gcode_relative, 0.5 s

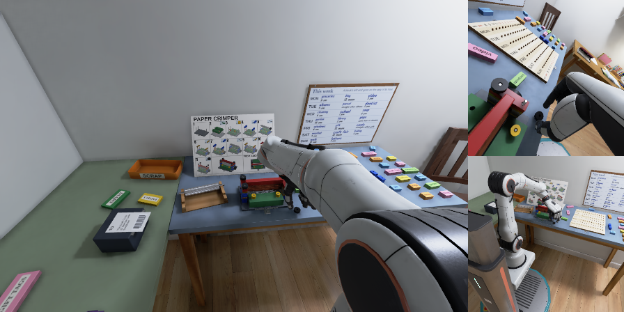R 481 -155 44, 0 0 -100, -1 -100 0, 21, tips 21 37 177, 21 96 178, 9 62 94, -14 57 84, -32 58 75. Base. Camera 30 146 577, 84 -9 -54, -11 -99 0

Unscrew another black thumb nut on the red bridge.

G91 G1 X4.4 Y6.2 Z84.4 A-0.1 B-0.2 C6.5 S20.2
M100 (middle) 0.1 -2.5 3.7
M100 (ring) 0.1 1.3 6.8
M100 (little) -0.3 1.3 5.1
